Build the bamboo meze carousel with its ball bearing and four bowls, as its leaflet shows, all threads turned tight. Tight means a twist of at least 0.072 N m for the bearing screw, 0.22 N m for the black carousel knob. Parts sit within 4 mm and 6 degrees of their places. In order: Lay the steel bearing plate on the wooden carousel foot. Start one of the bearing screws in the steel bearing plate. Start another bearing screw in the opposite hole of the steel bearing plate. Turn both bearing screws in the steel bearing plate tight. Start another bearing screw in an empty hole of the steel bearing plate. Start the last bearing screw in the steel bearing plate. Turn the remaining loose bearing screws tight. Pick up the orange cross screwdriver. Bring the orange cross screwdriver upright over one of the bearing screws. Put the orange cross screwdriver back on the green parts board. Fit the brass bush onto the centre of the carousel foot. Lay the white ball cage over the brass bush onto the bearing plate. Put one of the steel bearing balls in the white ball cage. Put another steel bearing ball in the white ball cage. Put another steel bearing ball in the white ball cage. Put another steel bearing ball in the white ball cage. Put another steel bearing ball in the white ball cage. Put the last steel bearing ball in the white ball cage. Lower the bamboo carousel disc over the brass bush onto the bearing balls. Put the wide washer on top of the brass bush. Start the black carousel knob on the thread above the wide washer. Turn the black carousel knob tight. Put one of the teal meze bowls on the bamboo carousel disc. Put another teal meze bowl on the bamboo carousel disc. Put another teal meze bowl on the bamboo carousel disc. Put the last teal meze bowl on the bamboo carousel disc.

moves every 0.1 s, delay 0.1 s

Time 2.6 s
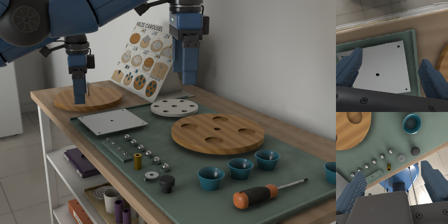C520 R506551443500600500517500401094e438516408 L433585515500600500483500599094e363548485

hold
B501503501
B503512505
L500500501 B506525510
R500500505 B508537514
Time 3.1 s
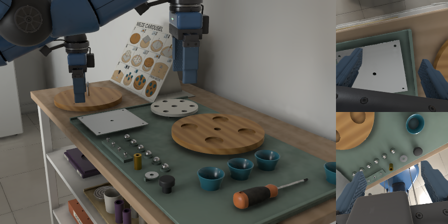C520 R506550449500600501519501402094e439516415 L432584521500600501481499598094e362548491

B511546518
B512553521
B513558523
B513560524
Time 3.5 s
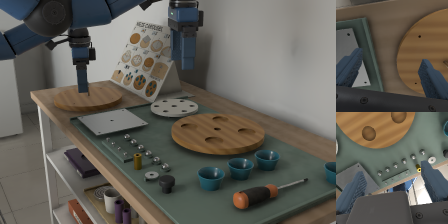C520 R505551486500600500525500403094e440516445 L427585552500600500475500597094e359548516

B513559524
B513557523
B512552521
B510544518
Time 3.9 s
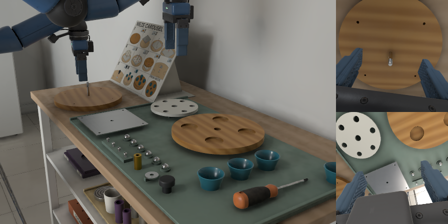C520 R501551522500600500532500405094e439516478 L419585583500600500468500595094e353548542

B508534514
B506523509
B502511504
hold
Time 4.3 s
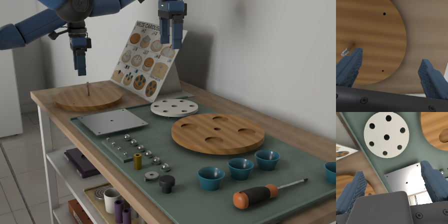C520 R499551540500600499535499406094e438516492 L415585598500600499465501594094e350548554

hold
hold
hold
hold
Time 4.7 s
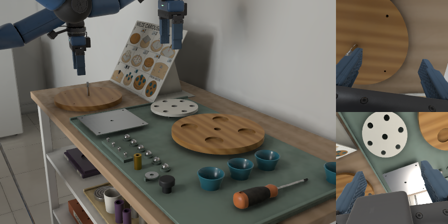C520 R499550537500600500534500406094e438516491 L415585595500600500466500594094e350548553

hold
hold
hold
hold
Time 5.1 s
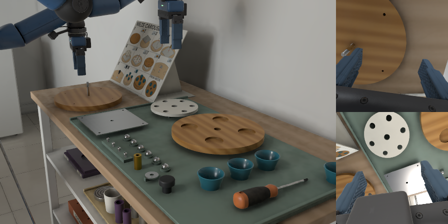C520 R499551538500600500535500406094e438516492 L415585596500600500465500594094e350548554

R495505489504488493500 L505500487500508500500
R489512481508475486485 L511501475500517500481
R483516473506466484500 L515501465500524500500
R479517467501461485465 L518501457500528500461
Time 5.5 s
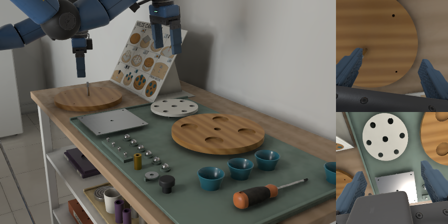C520 R495555530515598511563499423092e427530481 L419585586500600500488500599094e350548552

R476519463496460489500 L519502455500529500500
R476521461492459493468 L519503456500529500460
R475522462490458494500 L521505455499530500468
R474522461489457494495 L523507452499532499500
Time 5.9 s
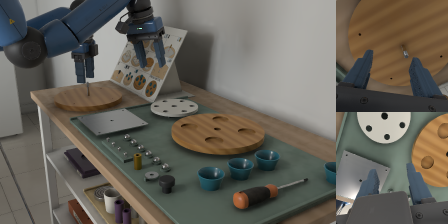C520 R484564513521597513596483476045e411542467 L428587566499600501533500594047e352548552

R474522460489457494500 L523510450499532499500
R474522460489459495500 L522512450499531500500
R477525466491465496500 L521512451499529500500
R483528474493473496500 L520512454499526500500
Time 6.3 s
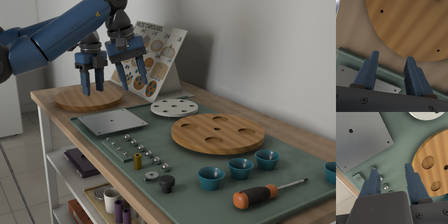C520 R473574497521597512589476538043e395547455 L438592544500600500573500568044e360547550

R491530485495484498500 L515514468499519500500
R497530496 L509516483499510499500
R499530500497500505500 L504511494499504499500
R497529500495500510500
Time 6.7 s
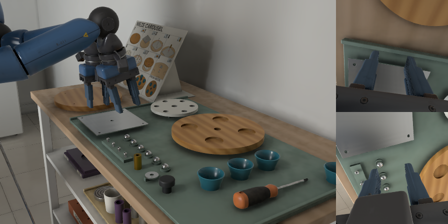C520 R470588492518598509583480552043e390548453 L442598534500600500585500553044e364546547

R496527499494500513500
R496524498493500514500
R498513498495500510500
R499503499
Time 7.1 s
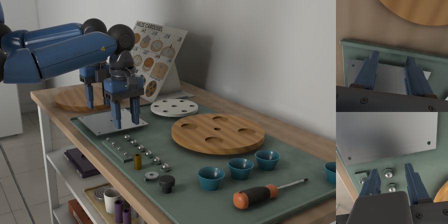C520 R469598492500600500585500553043e397547457 L442598534500600500585500553044e364546548

hold
hold
hold
hold
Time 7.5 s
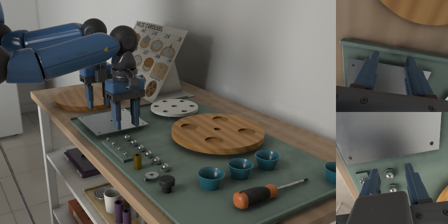C520 R469598492500600500585500553043e398547457 L442598534500600500585500553044e364546548

R501500501
hold
hold
hold
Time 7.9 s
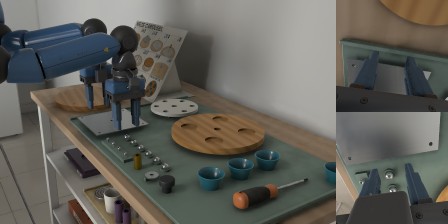C520 R469598492500600500585500553043e398547457 L442598534500600500585500553044e364546548

R499507501 L500507500
R499514502 L500514499
R498512504 L502512498
R497506505501500500500 L503506496
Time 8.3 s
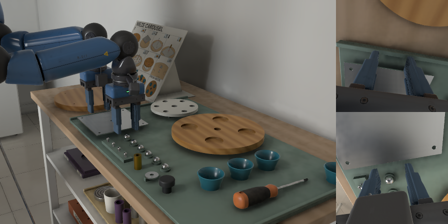C520 R468602493500600500585500553043e398547457 L443603534500600500585500553044e364546547

R495503507502500501500 L505502492499500499500
R494501509503500501500 L505500490498500498500
L506499490
R494501510
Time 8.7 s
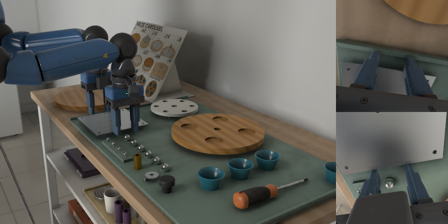C520 R468603494500600500585500553043e397547457 L443603533500600500585500553043e365546547

hold
hold
R494492509 L507491490
R493484510 L506482491
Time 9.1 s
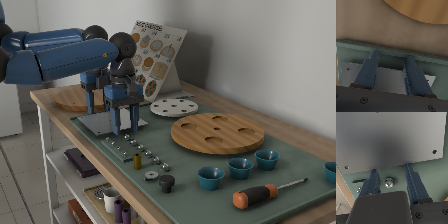C520 R468601494500600499585500553043e397547457 L443602533499600501585501553043e365546547

R492478514 L506474495
R489476520504501502500 L503473501496501497500
R483481531 L498478512
R478487541504501502500 L493484522496501497500
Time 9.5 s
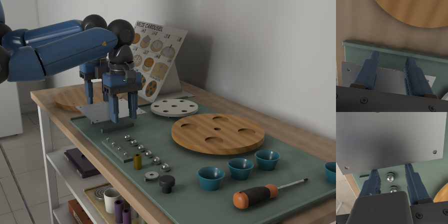C520 R465593499501600499585500552043e397547458 L441593539499600501585500553043e363547548

R476490546504502503500 L491488527496502497500
R476492548 L491490529
R476492549505502502500 L490491529496502496500
R475492548 L490491529
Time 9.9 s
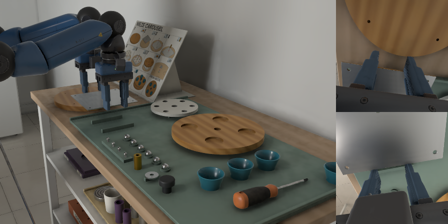C520 R457590515500600498587501550044e398546463 L433590555499600501586500550043e355548551

R475492548505501502500 L489491528496502497500
R475492548505502502500 L490491529
R476492549 L490492529496502497500
R476492550506501502500 L489493530
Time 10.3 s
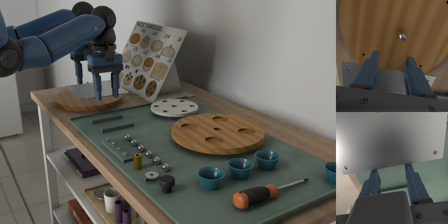C520 R449588531501600498588501548044e400544471 L426587572500600500588500548043e351548552

R476493550506501502500 L489494530496501498500
R476493549506501502500 L489495529497501498500
R476493548506501502500 L489496528497501498500
R477494545 L490497525496501498500
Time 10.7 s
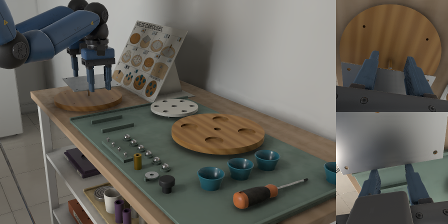C520 R440587547500600498589501546044e401541480 L419586589500600501589500546043e350548553

R481496539506501502500 L493499518496501498500
R485498531 L497501510
R490497521 L500501500
R493495514
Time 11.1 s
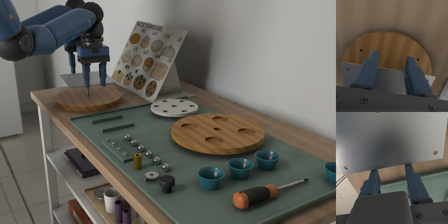C520 R436588556500600498589501545044e401539486 L415586598500600500589500545043e351548554

hold
hold
hold
hold
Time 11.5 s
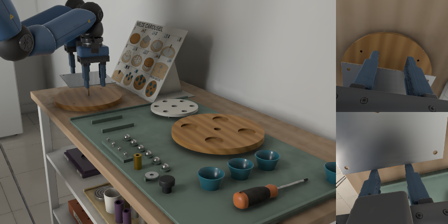C520 R436588556500600498589501545044e401539486 L415586598500600501589500545043e351548554

R495495514505499501500 L504501492
R495495515 L503504493496499498500
R494498514 L503506492
R494502513 L504508491
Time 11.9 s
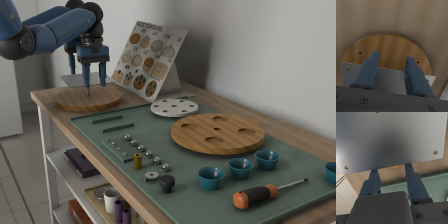C520 R436588557500600498589501545044e401538486 L415588599500600501589500545043e351548554

R494503512 L504507490
R495501512 L504505490
R495498512
hold
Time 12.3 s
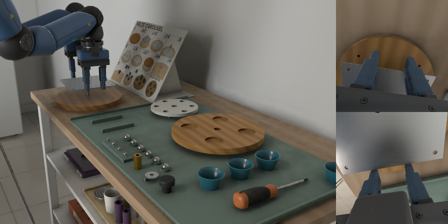C520 R436591557500600498589501545044e401538486 L414591599500600501589500545043e350548553

hold
R495502512 L505506490
R495509512 L505513490
R494511512 L504515490
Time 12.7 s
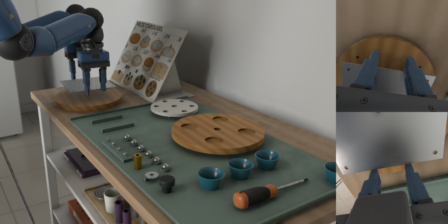C520 R436594557500600498589501545044e401539486 L415594598500600501589500545043e350548553

R494511512 L504515490
R495511512 L504515490
R495510512 L504514490
R495507512 L504511490496499498500
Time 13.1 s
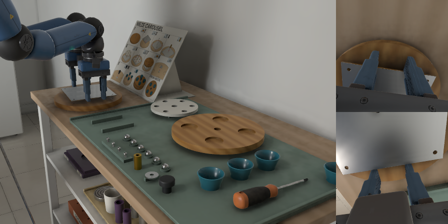C520 R436601556500600498589501545044e401539486 L414601598500600501589500545043e349548553

R495503512 L505507490
R495499512 L505503491
hold
hold
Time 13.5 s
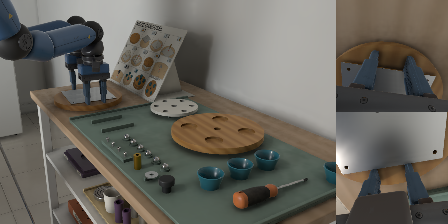C520 R436602556500600499589500545044e401539486 L414602598500600501589500545043e349548553

R497499506503499501500 L502501495497499499500
R500499501502499500500 L500499499499499500500
R501498498 L499498502
R502495496 L498495503
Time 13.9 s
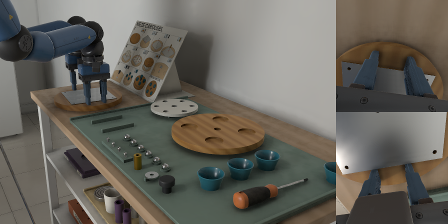C520 R436602556501600500589500546043e400539485 L414602599499600501589500546044e349548553

R501486496 L498486501
R502477493500502500496 L500478497500500499497
R510480476500509500500 L506474483500498500500
R517487457500516501483 L512474467500496500500
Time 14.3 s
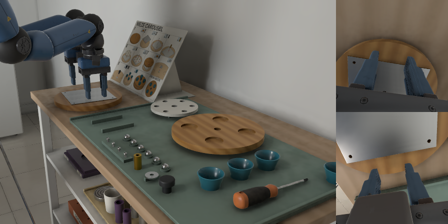C520 R438594551501600500591499540040e400541480 L415594596500600500588500547044e349548553

R521494445500521501500 L516478455500495500500
R523497441500524500494 L518484448499495500480
R523498441499525500500 L519492446499495500500
R523499441499525500500 L519498446499494500493
